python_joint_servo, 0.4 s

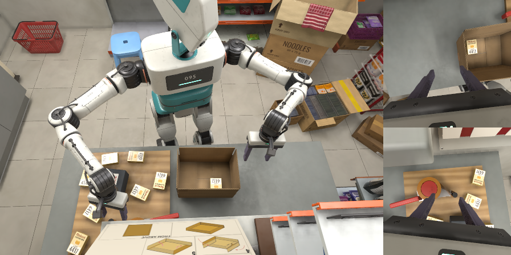R joints 92 64 -88 90 75 -84 56, 555 -436 168, 28 -17 -94, -48 -88 1, 75. L joints 90 40 -71 96 87 -103 39, 506 186 231, 13 -4 -99, -29 -96 0, 80. Torso joints 360. Base. Camera 733 -180 1124, -44 14 -89, 29 96 1
right.servo_j([1.603, 1.108, -1.527, 1.576, 1.303, -1.463, 0.976])
right.gripper.move(0.075)
left.servo_j([1.565, 0.690, -1.237, 1.681, 1.512, -1.793, 0.675])
left.gripper.move(0.080)
torso.move(0.360)
base.move(0.000, 0.000, 0.000)

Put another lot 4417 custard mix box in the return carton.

right.servo_j([1.505, 1.210, -1.571, 1.386, 1.255, -1.207, 0.811])
left.servo_j([1.565, 0.688, -1.238, 1.681, 1.511, -1.793, 0.676])
